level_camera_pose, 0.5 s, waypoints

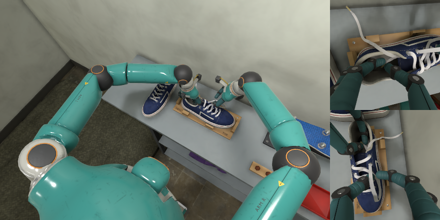R 159 797 427, -28 92 28, 58 -7 81, 28, tips 0 -30 145, 12 -8 133, -12 37 146. L 48 834 431, 20 98 2, 72 -13 -68, 30, tips 0 7 144, 12 -7 146, -12 -72 147. Base. Camera 1693, -9 90 42, 99 10 0
R540699357472592528558493581028t500500500i500500500m500500500 L512709358520598502572487432030t500500500i500500500m500500500 B500500500

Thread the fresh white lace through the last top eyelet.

R540698356472592528558493581029t500498500m500501500 L512709358520598502572487432028t500499500i500501500
